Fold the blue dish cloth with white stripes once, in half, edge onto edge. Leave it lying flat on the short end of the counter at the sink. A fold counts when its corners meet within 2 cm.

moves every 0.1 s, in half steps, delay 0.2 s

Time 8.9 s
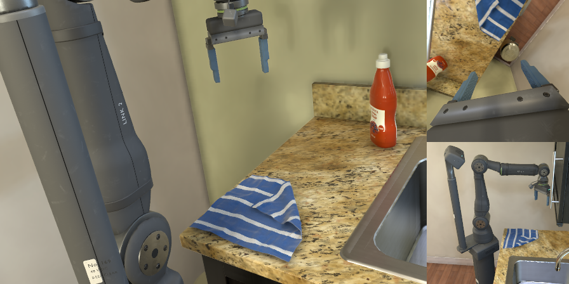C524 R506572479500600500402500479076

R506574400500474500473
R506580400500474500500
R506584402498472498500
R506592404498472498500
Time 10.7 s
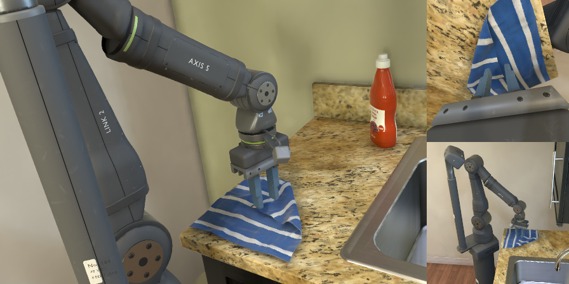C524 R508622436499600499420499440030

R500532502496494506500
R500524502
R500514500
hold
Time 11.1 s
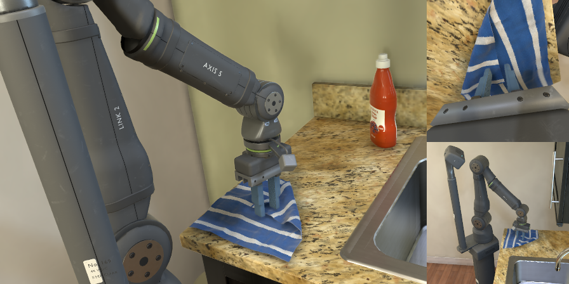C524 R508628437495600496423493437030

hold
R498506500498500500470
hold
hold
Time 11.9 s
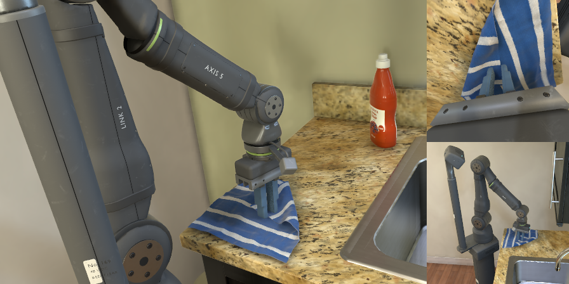C524 R508629437495600496423494437002

hold
R502488500500502502500
R506474500500506504500
R508466500500518508500
R510466500500530512500
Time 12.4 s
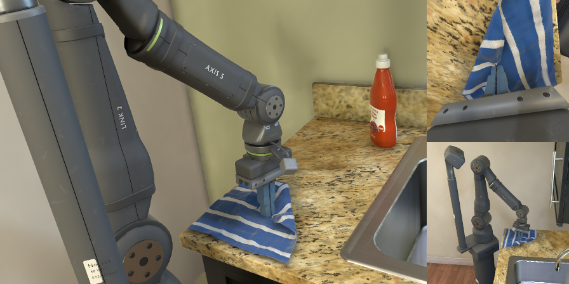C524 R509627437494600496422493437002

R512466500500536514500
R516468500500538514500
R518472500500538514500
R520474500500536514500
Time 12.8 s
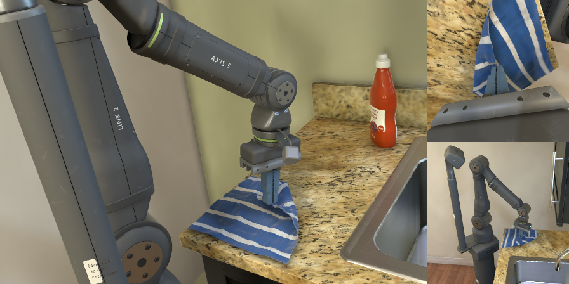C524 R511620437485599498412486455002

R524476500500538514500
R528480502500538514500
R532488500500538516500
R534494500500536516500
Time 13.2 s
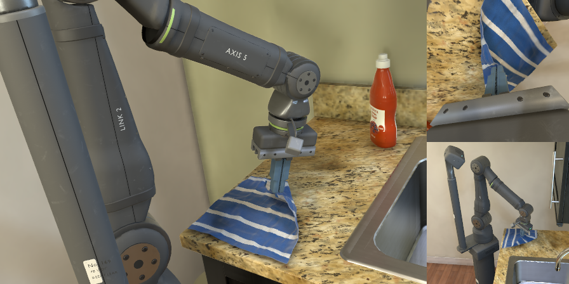C524 R515615437476597504405477481002

R534500500500536514500
R534506502500536514500
R532512500500538514500
R532514502502538514500
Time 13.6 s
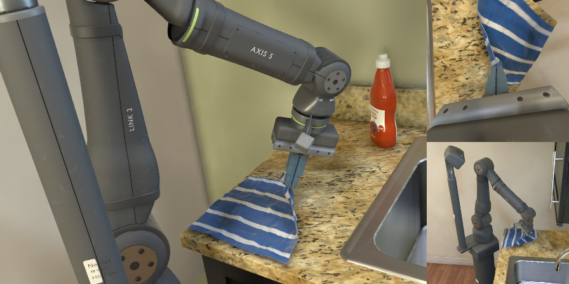C524 R522614438467594512406466506001

R530516502502538514500
R528520500500538514500
R526522500500538514500
R526524500500538514500
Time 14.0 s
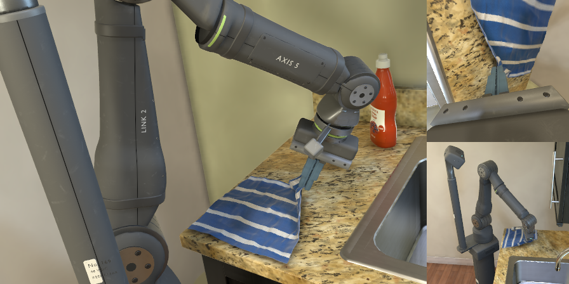C524 R529617438462590522415457530001

R526524500500536514500
R522524500500534512500
R522526500500522508500
R520528500500512504500
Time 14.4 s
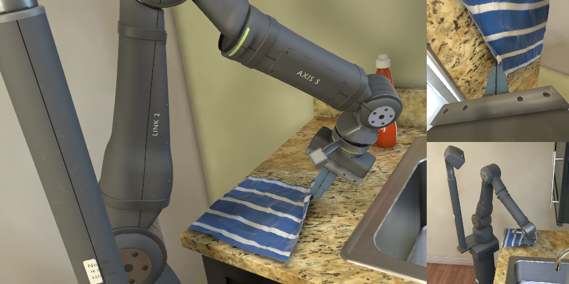C524 R534622438460586532431449551001

R514518502
hold
R500500500
hold
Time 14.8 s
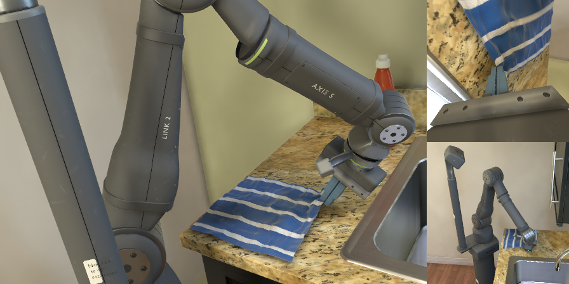C524 R538626438461585536437447557001

hold
hold
R500500500500500500512
hold
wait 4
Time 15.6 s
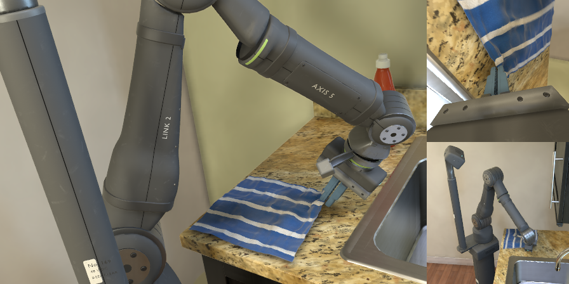C524 R538626438461585536437447557013

R502496498500500498500
R508480492496498496500
R508464484488498486521
R494448474474496468500
R472450462462492454500
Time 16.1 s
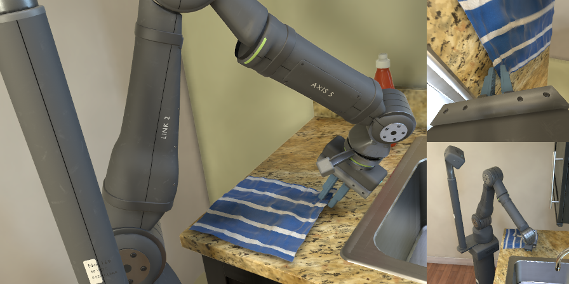C524 R539624437463587534435450557013

R450476448454490448500
R444508446458492454500
R456526458476496472500
R476526474
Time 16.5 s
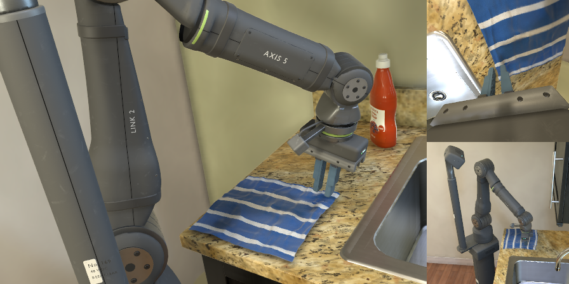C524 R532617428492599507422490562014

R492516488
hold
hold
hold
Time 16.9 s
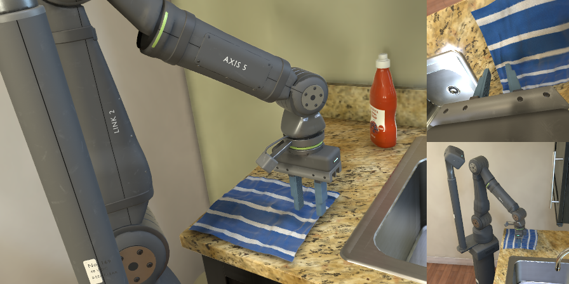C524 R527621423500600500421500561034

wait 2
R502512504500498500500
R504526508500496500500
R504536508500494500500
R504536508
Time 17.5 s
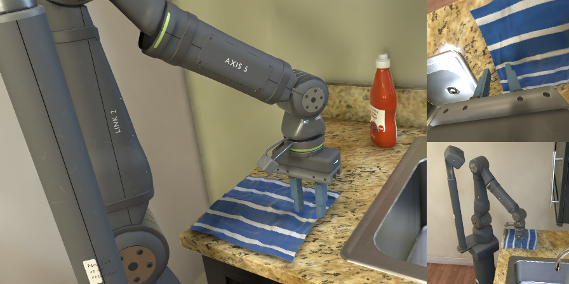C524 R528624424500600500420500560034

R502530506500498500500
R502520502
R500512500
R500508500500500500466
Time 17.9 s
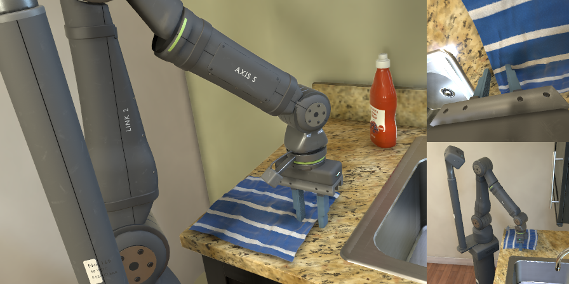C524 R528629425500600500419500558034

hold
hold
hold
hold
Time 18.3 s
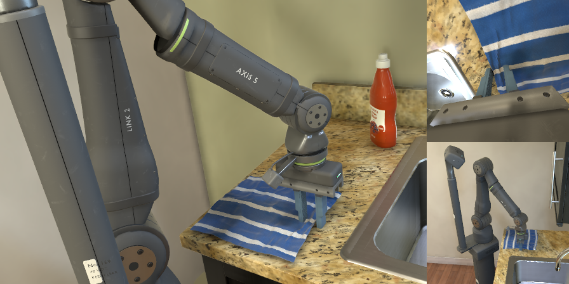C524 R528629425499600501419499558006

hold
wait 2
R498490500498500496500
R494470504494500492500
R486444510488500486500
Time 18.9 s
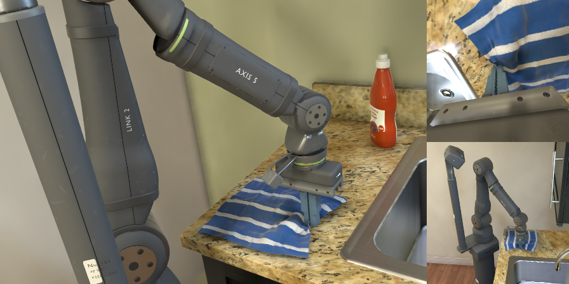C524 R528629425500600500419500558002

R480428514484500478500
R470422520480500472500
R460428528480500472500
R450444536480500474500
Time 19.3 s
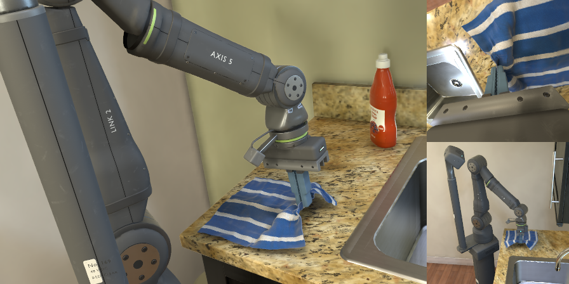C524 R524615428515598489420519558002

R440460540480500474500
R436486544480500474500
R434508546480500474500
R442534542480500474500
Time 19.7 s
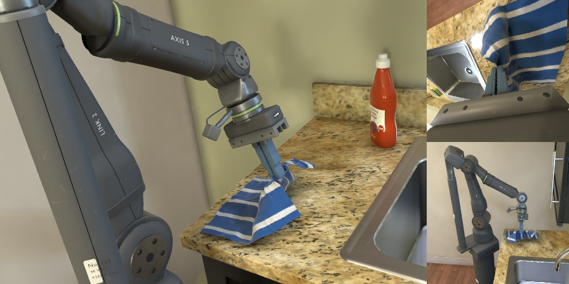C524 R512606436535590475427543553002

R448552536480500474500
R458566528482500476500
R466570520482500476500
R478562514488500482500
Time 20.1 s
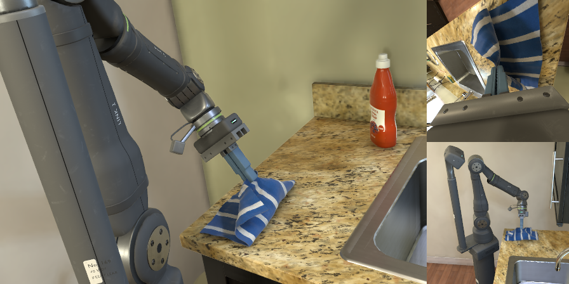C524 R501616444551577463437563545002

R486548510492500490500
R494528502496500496500
hold
hold
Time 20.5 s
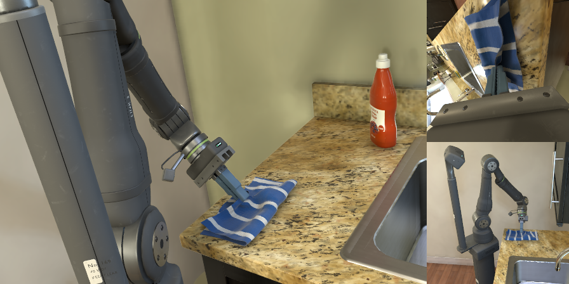C524 R498626447558570458443572540002

hold
R500500500500500500512
hold
hold
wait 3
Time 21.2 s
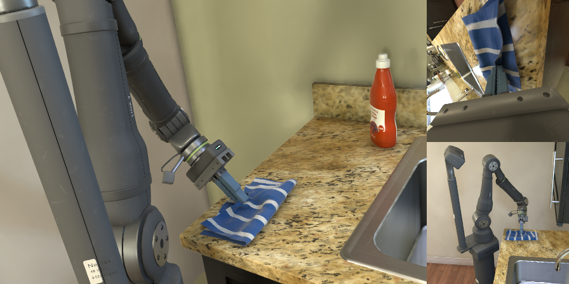C524 R497626446558570459443572540011

R498494504
R488480510
R478466516504502506531
R472454520518502524500
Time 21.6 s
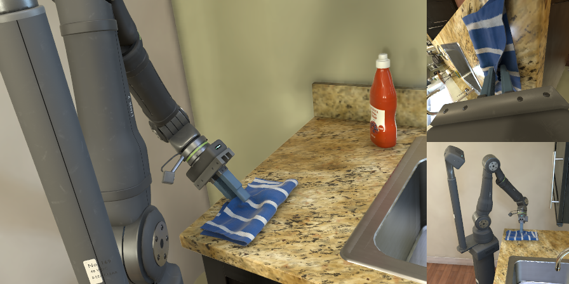C524 R497625447559570458443572540014

R474444520530500540500
R480438514534500546500
R486440512534500546500
R492454506528500536500
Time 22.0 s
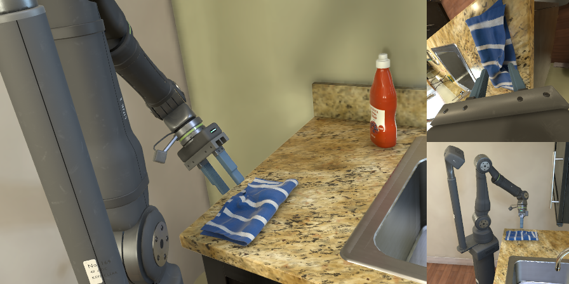C524 R492615451543585469431553549045

R498468504518500524500
R500484502
hold
R500502500500500500500
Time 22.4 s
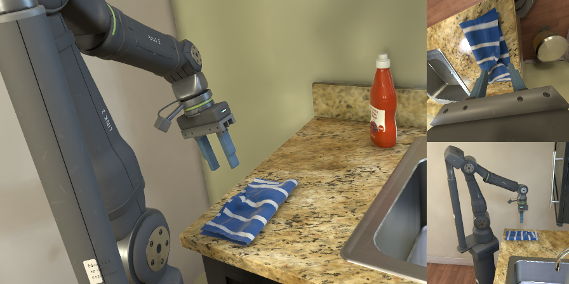C524 R490607452522596485422527556045

hold
hold
R502504498498486502530
R504510498498470506500
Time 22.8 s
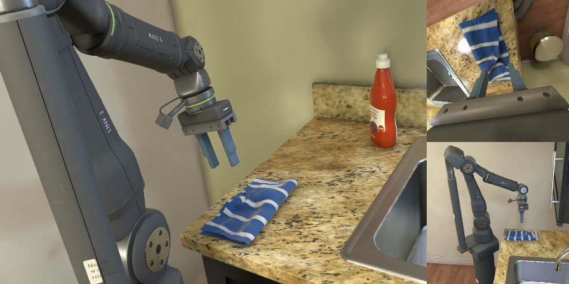C524 R490606452521597485422526557045

R508516498498452508500
R510520498498440510500
R510524496498426512500
R510526498498418514500
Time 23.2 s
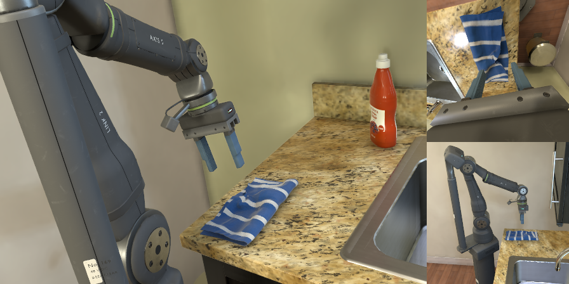C524 R491609452520597489409523534075

R512528498498414516500
R512528498498414516500
R510530496498412514500
R508528498498412514500
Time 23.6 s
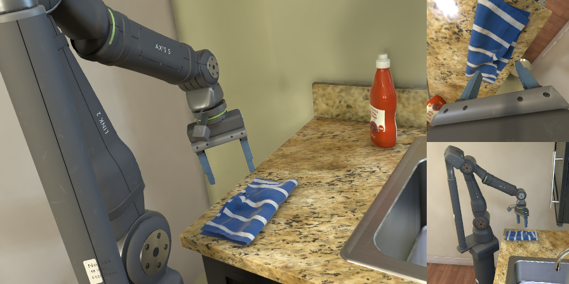C524 R494614451513599498403512477075

R508530498498416514500
R510534498498426512500
R508542498498456506500
R506546498
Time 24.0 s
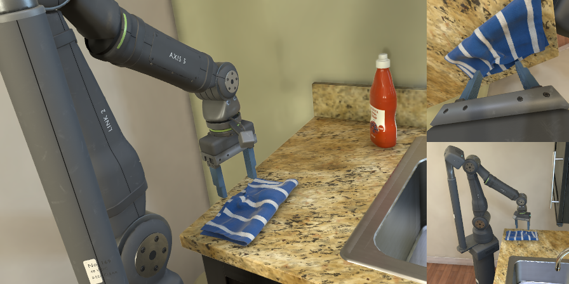C524 R495620451503600501429503430075

R504540498
R502526500500500500533
R502512502
R502506504
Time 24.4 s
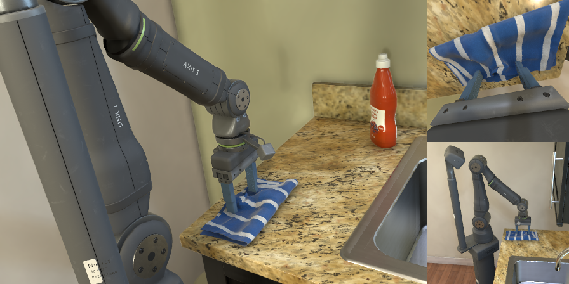C524 R497629450500600500444501417075

R504506506
R504506508
R504506508
R506504508
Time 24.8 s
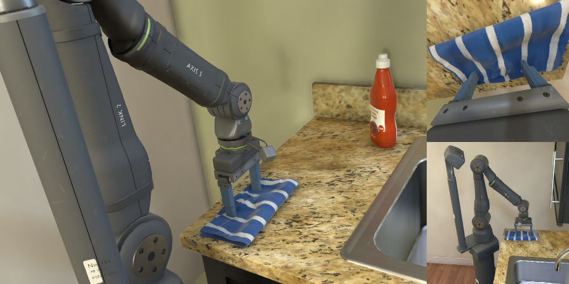C524 R497629451500600500444500417108

R504488506
R502470502
R500442500
R500424500
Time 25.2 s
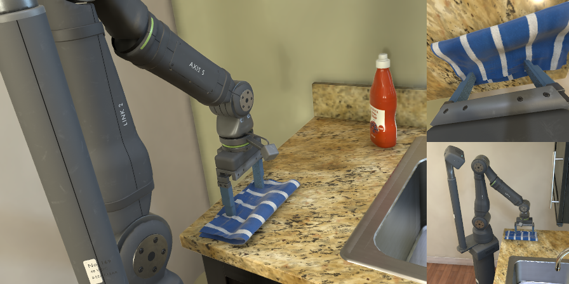C524 R498628452500600500444500417108

R500412500
R500418500
R500436500
R500454502
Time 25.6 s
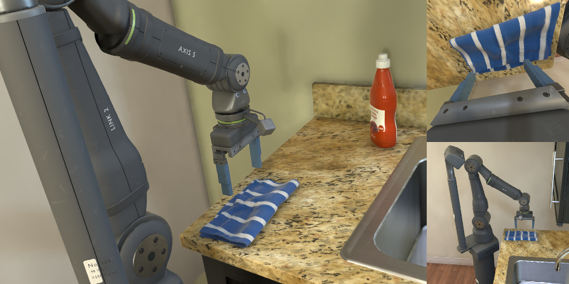C524 R498612452501600501444501417108

R500478502
R500494500
hold
hold
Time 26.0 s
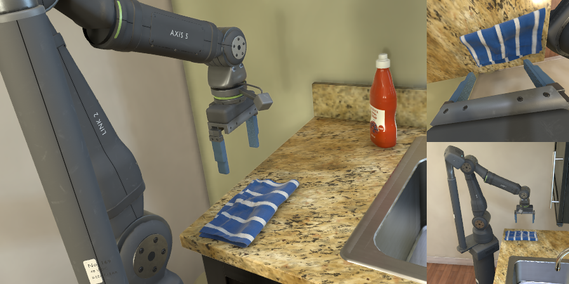C524 R498604453500600500444501417108

hold
hold
hold
hold
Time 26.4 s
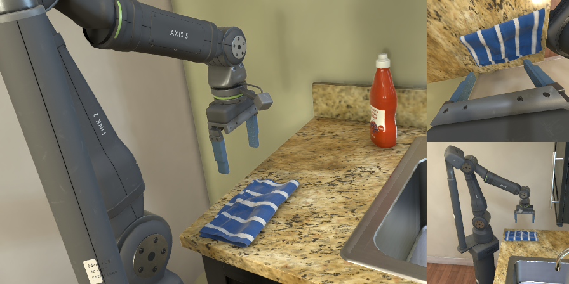C524 R498604452500600500444500417108

hold
hold
hold
hold
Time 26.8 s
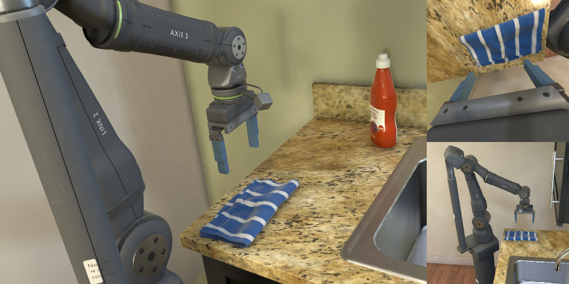C524 R498604452500600500444500417108

done
